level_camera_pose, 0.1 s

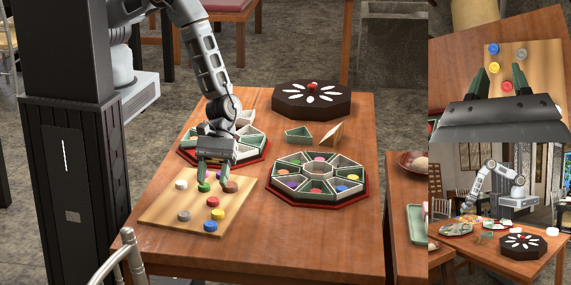R -22 737 1363, -17 71 -69, -97 0 24, 45. Base. Camera 834, -1 42 91, 100 2 0
R494684591483571431403500524045 B500500500

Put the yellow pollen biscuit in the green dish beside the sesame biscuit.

R496687581483570431403501524045
